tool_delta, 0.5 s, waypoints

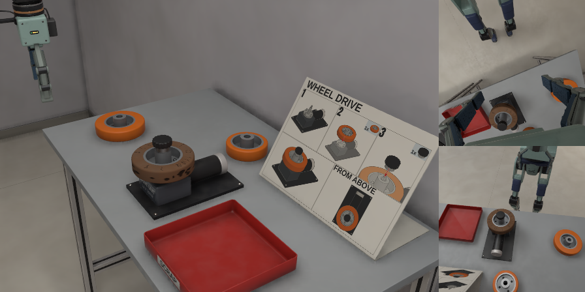R -416 481 1116, 0 100 0, -41 0 91, 138. Base. Camera 779, 0 49 87, 100 0 0

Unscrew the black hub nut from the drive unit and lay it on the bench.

B527492500
